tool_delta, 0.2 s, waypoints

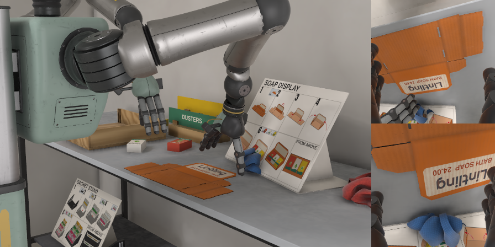R 111 386 1492, -13 94 31, -59 -32 74, 126, tips 0 -75 145, 23 74 147, 0 74 147, -23 74 147. L -108 298 1532, 10 99 1, -33 2 94, 126, tips 0 76 145, 23 -74 147, 0 -74 147, -23 -74 147. Base. Camera 453, 0 19 98, 100 0 0

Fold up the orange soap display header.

R466480494493510501500t500500500i500500500m500500500r500500500 L485429523500495462500 B500500500
